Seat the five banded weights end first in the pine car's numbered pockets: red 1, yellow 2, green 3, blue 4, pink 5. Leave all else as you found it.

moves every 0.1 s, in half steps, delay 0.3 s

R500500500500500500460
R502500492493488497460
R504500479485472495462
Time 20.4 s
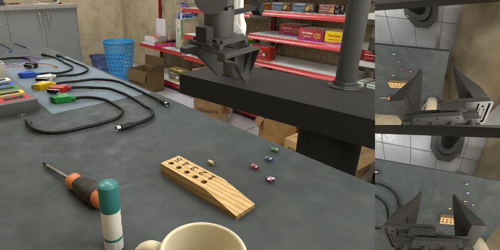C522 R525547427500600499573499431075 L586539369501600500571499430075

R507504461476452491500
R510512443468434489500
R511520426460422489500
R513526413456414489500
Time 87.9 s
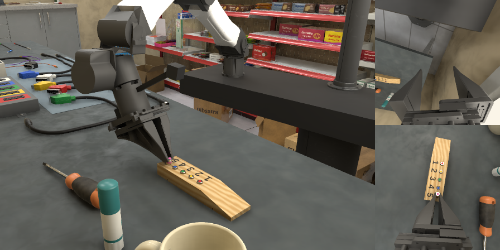C522 R493570382534584458435488425008 L608533368501600500586499450075

hold
R502506503499498498500
hold
hold
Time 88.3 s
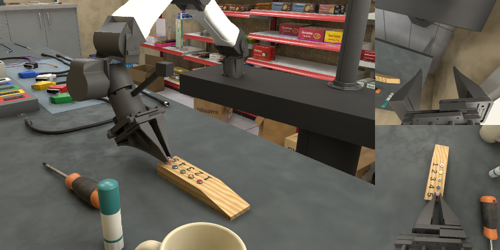C522 R493571383539580454435488425008 L608533368501600500586499450075

R503498501496498498500
R503490501
R502486503499498498500
R502488508504500500500
R501490509512502504500
R498492508519504512500
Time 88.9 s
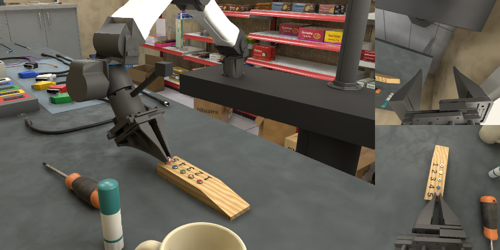C522 R493571383539579453435487425008 L608533368501600500586499450075

R497496507527506521500
R499498505533508527500
R503498501534508529500
R504498495532506530500
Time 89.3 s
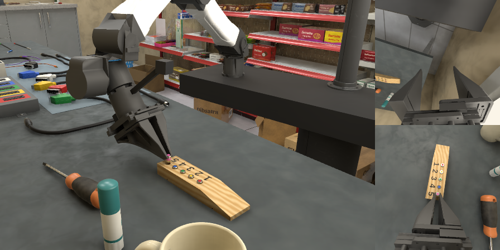C522 R494569383537582457435489424008 L608533368501600500586499450075

R505496492524504525500
R506500494519504519500
R504508502516504511500
hold
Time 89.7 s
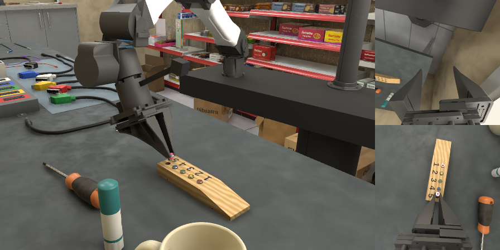C522 R495567380524591466436488424008 L608533368501600500586499450075

hold
hold
hold
hold
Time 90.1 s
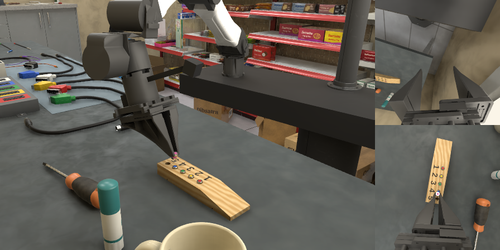C522 R496567380520593470436489424008 L608533368501600500586499450075

hold
R492502502498500501500
R486500504497498502500
R484500505
R484498505494498501500
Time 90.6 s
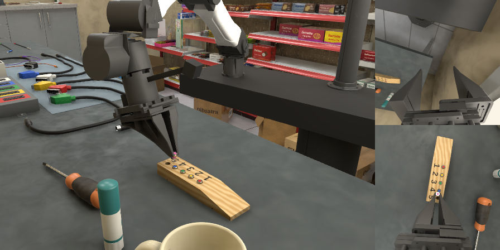C522 R496567380519594471436489424008 L608533368501600500586499450075

R489502505
R493506504497498499500
R494504501
R496506498
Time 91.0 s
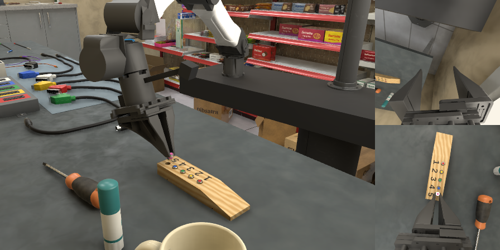C522 R493569382519594471436490424008 L608533368501600500586499450075

R497508499
R500508500
R502506499
hold
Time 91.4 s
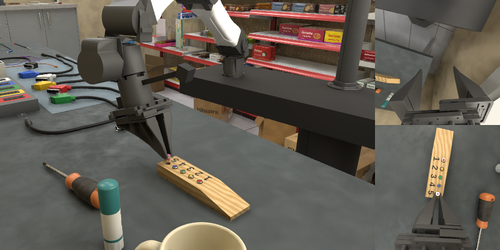C522 R493569383519594471436489424008 L608533368501600500586499450075

hold
hold
R502498496499498498500
hold
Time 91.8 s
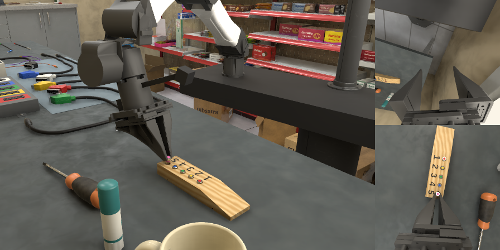C522 R492570383519594471436489424008 L608533368501600500586499450075

hold
R504502502
hold
hold
R505498497497498499500
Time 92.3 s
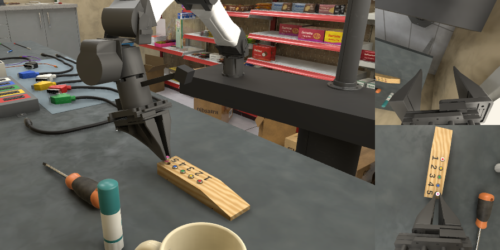C522 R492570382518594470436488424008 L608533368501600500586499450075

R506492491496500500500
R508494490
R508498490
R507500489
R506502487496500498500
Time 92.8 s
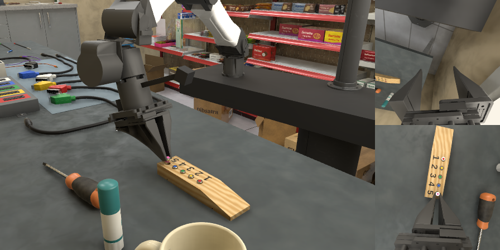C522 R493570382519594470436488424008 L608533368501600500586499450075

R505496485490498495500
R504492484484496489500
R504488488478494483500
R505484490470492478500
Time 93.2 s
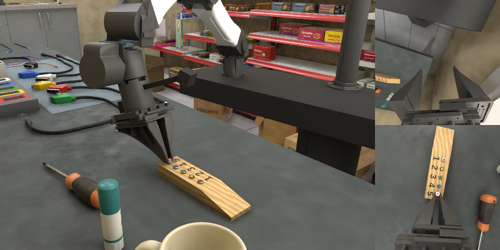C522 R494571381519593469436487424008 L608533368501600500586499450075

R504490495468492475500
R503496498469494472500
R501500502474494476500
R500504504479496480500
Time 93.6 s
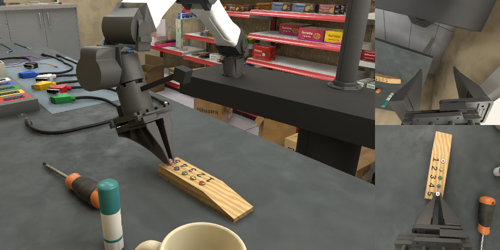C522 R493571381527589462436487424008 L608533368501600500586499450075

R500504504
hold
R503504501495498496500
R502504499
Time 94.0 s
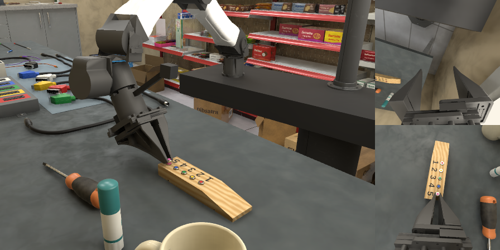C522 R493571382537580453435487425008 L608533368501600500586499450075

hold
hold
hold
R500504500500498500509
hold
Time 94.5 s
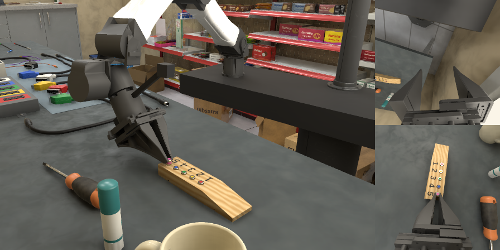C522 R493571382538579452435486425008 L608533368501600500586499450075

hold
hold
hold
hold
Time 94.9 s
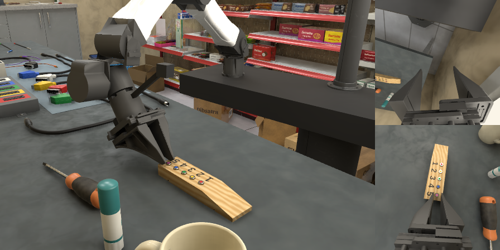C522 R493571382538579452435486425017 L608533368501600500586499450075

R503492510505496504500
R505476520508492509500
R500448535510488520500
R492420549510482532508
R491404571510478543500
R495408592513474548515
R499418606516472549500
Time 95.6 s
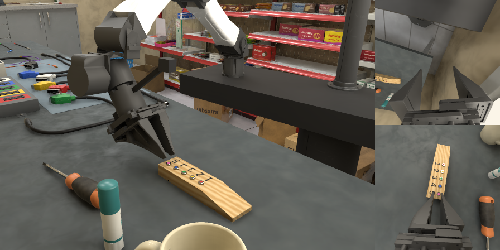C522 R493562385533583455440482422025 L608533368501600500586499450075

R500430603516474546500
R503448585515476540500
R506462567513480532500
R505478546510484524500
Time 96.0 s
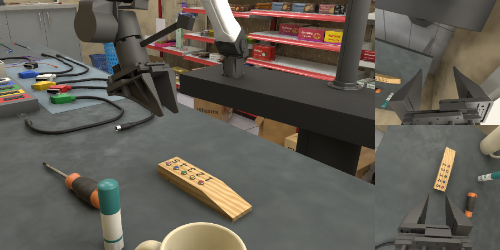C522 R493548397519590460454473416040 L608533368501600500586499450075

R502488529
hold
R500500512504496507500
hold
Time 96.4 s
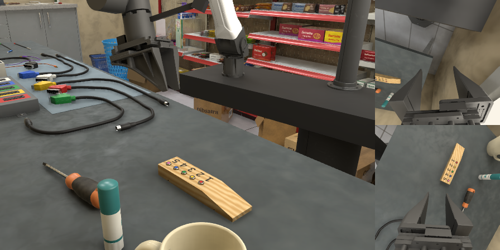C522 R494544403512593464462471412040 L608533368501600500586499450075

hold
hold
R499498503
hold
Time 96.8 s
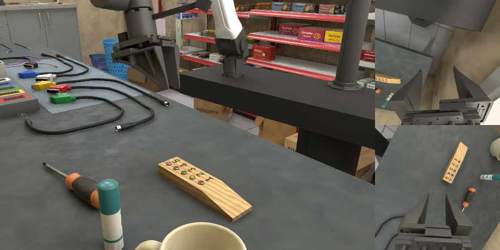C522 R494544404511593466464471411040 L608533368501600500586499450075

hold
hold
hold
hold
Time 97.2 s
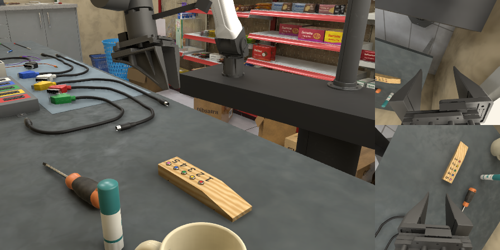C522 R494544404511593466464471411040 L608533368501600500586499450075

hold
hold
hold
